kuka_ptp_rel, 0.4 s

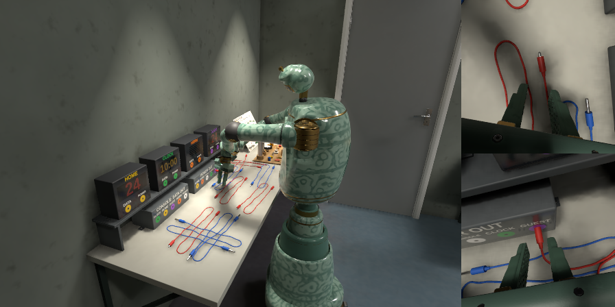R joints 62 53 -84 110 48 -81 105, 526 -274 92, 60 -13 -79, -20 -98 0, 26. L joints 96 -13 -126 69 116 -80 161, 473 -36 80, 14 22 -97, 83 -56 0, 30. Torso joints 351. Base. Camera 149 1291 753, 19 -92 -34, -98 -19 -2

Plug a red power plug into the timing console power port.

R: PTP_REL {A1 -0.18, A2 -0.04, A3 -0.10, A4 -0.26, A5 -0.28, A6 0.37, A7 -0.07}
L: PTP_REL {A1 -7.67, A2 3.08, A3 1.55, A4 -5.94, A5 -6.95, A6 0.77, A7 -4.70}
SET_torso({t1 1.6})
